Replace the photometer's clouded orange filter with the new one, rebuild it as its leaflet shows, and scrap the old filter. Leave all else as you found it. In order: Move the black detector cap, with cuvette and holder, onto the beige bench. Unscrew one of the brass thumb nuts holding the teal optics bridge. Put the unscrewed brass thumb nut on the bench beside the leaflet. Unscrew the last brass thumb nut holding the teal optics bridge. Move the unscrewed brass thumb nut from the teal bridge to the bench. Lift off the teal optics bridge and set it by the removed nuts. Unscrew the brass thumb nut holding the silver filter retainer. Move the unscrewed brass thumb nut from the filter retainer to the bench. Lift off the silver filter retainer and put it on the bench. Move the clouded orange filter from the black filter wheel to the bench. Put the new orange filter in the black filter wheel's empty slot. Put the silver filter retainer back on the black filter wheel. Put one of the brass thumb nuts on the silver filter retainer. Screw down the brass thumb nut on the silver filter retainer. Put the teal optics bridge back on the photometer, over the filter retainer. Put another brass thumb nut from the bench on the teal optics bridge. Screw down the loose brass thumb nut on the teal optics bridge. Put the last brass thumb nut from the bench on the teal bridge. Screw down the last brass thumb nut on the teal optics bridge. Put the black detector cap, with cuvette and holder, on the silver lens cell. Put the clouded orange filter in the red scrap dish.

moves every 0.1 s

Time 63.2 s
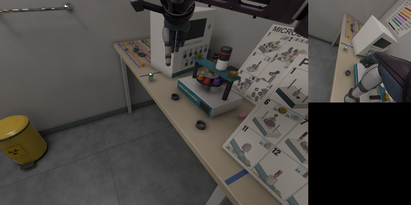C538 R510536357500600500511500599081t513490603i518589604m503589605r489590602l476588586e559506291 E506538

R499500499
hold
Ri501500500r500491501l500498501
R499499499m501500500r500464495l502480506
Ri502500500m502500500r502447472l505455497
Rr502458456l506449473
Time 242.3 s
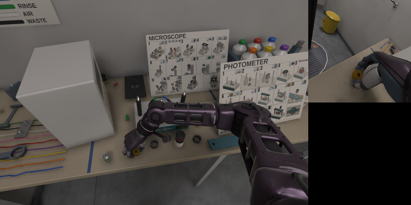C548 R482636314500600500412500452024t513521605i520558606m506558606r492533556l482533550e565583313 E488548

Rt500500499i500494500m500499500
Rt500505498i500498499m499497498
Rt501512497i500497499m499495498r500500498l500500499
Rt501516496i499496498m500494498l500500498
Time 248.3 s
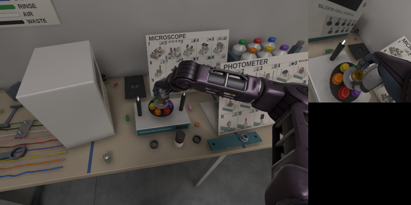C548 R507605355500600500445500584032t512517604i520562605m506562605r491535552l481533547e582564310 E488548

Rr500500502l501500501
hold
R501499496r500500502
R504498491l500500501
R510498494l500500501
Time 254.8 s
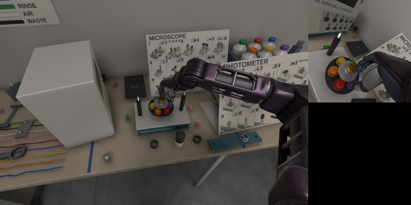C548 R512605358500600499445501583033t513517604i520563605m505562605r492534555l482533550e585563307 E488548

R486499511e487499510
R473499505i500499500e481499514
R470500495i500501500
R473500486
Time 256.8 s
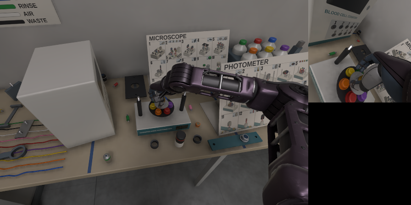C548 R504605352501600500445501584031t514518604i520561605m505562605r492534555l482533550e580564311 E488548

R529499503t498499500
R525500511
R517501516t499499500m500494499
R503501516
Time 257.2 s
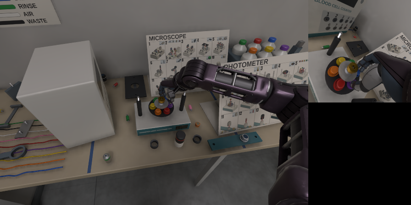C548 R512605357500600500445501583033t513517604i520564605m505562605r492534555l482533550e586563307 E488548

R486499511m500499500
R474499504m500501500
R471499495m500501500
R473499486
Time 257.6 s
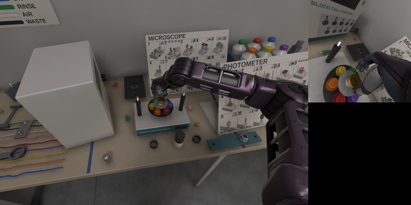C548 R504605359501600499445501584039t504510604i520562605m505562605r492534555l482533550e578564312 E488548

R480499481t510508501
R493500482t511513500
R511501487t503505500e516496491
R525500494t499500500
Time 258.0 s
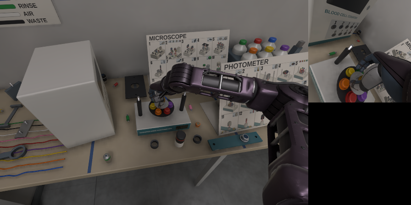C548 R504605352501600500445500584031t514518604i520562605m505562605r492534555l482533550e580564311 E488548

R529499503
R526499512
R517500516m499494499
R503500516
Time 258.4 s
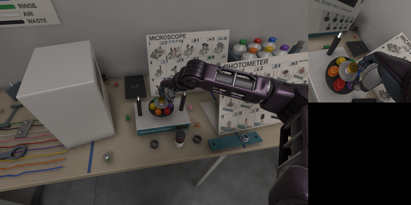C548 R512605357500600499445501583034t513517605i520564606m505563605r492534555l482533550e586563307 E488548

R486500512
R474500504
R471499495
R473499486
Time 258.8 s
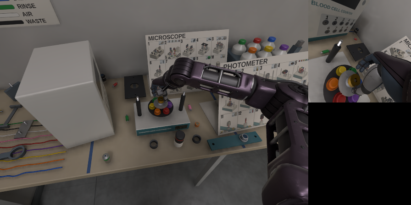C548 R503605358501600499445501583042t504507604i520562605m505562605r492534555l482533550e578564312 E488548

R480499482t510508500
R493499482t510513500
R511500487t503505500
R526500494t499501500
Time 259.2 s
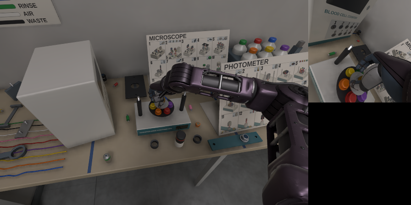C548 R504605352500600500445500584031t514518605i520562605m505562605r492534555l482533550e579565312 E488548

R522500502t498499500e518494489
R506500508
R497500509
Rt500499500m500497499
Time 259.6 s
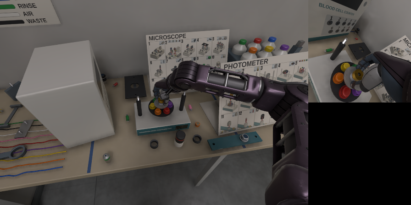C548 R507605355500600499445501584032t513517604i520562605m505562605r492534555l482533550e582563310 E488548

Rm500499500
R499499499
Rm500501500
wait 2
R503499494
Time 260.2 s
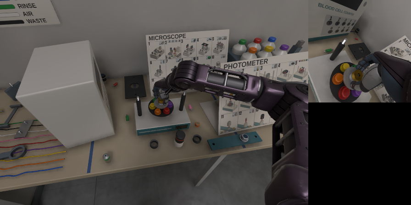C548 R506605355500600500445501583033t513517604i520562605m505562605r492534555l482533550e582563310 E488548

R507499490
R513499498
R517500510m500497500
R510500515
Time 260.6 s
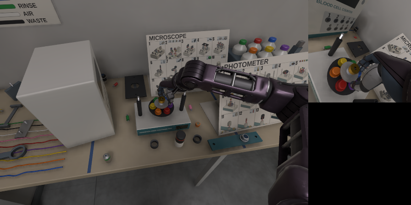C548 R512605357500600500445501584034t513517604i520563605m505562605r492534555l482533550e585563307 E488548

R496500514i499495499m500499500
R479499508i500499500
R471499500
R472499491
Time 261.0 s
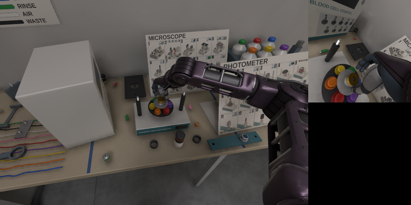C548 R504605359501600499445501584040t504509604i520561605m505562605r492534555l482533550e579564312 E488548

R475499483t507506500
R486499481t511512500
R502500484t506510500
R519500491t501502500e520495488
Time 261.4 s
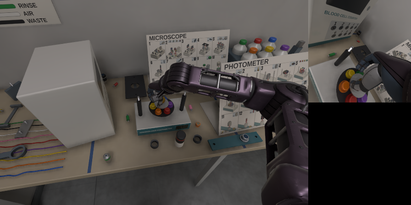C548 R502605353500600500445500583031t514518604i520561605m505562605r492534555l482533550e579565312 E488548

R529500498t499499500
R527499507
R521500514
R510500516m499495499
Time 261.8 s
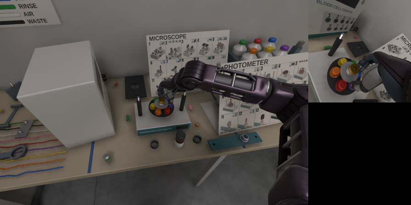C548 R512606357500600500445501583034t513517604i520564606m505562605r492534555l482533550e586563307 E488548

R496500514i499495499m500499499
R480500508i500499500
R470499500m500501500
R471499491
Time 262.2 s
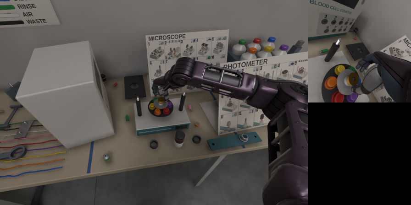C548 R506606360501600499445501584038t506511604i520562605m505562605r492534555l482533550e579564312 E488548

R475499483
R486499481t511512501
R502500484t506510500
R519500490t501503500
